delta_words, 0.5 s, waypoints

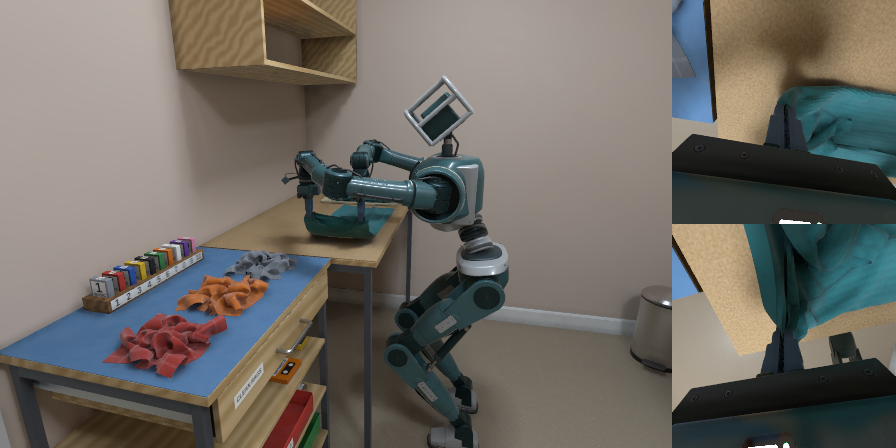R 85 389 1463, 1 100 3, 30 -3 95, 3. L -109 386 1522, 1 100 3, 29 -4 96, 3. Base. Camera 1303, -1 27 96, 100 2 0

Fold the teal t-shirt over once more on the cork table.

R right 9 up 44 away 32 tipnear 2 close 2 L right 9 up 42 away 32 tipnear 1 close 1 B500500500
